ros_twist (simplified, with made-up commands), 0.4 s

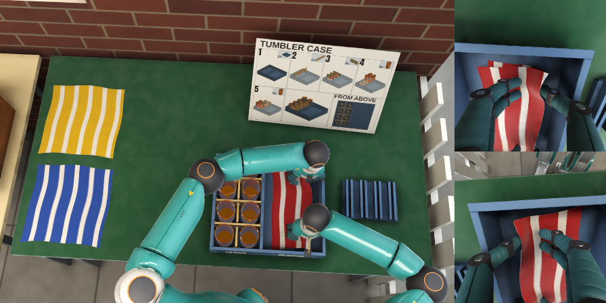R 412 -81 41, -1 0 -100, -35 94 0, 28, tips 0 -23 145, 12 22 147, -12 22 147. L 574 -19 41, 0 0 -100, 36 -93 0, 28, tips 0 23 146, 12 -22 147, -12 -22 147. Base. Camera 103 16 1461, 30 15 -94, 41 -91 -1

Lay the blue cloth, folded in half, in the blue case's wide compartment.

right_twist: {linear: {x: 0.009, y: -0.026, z: 0.057}, angular: {x: 0.00, y: 0.00, z: 0.00}}
right_gripper: {position: 0.028}
right_thumb: {thumb_x: 0.000, thumb_y: 0.000, thumb_z: 0.000}
right_index: {index_x: 0.000, index_y: 0.000, index_z: 0.000}
right_middle: {middle_x: 0.000, middle_y: 0.000, middle_z: 0.000}
left_twist: {linear: {x: 0.011, y: -0.026, z: 0.056}, angular: {x: 0.00, y: 0.00, z: 0.00}}
left_gripper: {position: 0.028}
left_thumb: {thumb_x: 0.000, thumb_y: 0.000, thumb_z: 0.000}
left_index: {index_x: 0.000, index_y: 0.000, index_z: 0.000}
left_middle: {middle_x: 0.000, middle_y: 0.000, middle_z: 0.000}
cmd_vel: {linear: {x: 0.000, y: 0.000}, angular: {z: 0.000}}
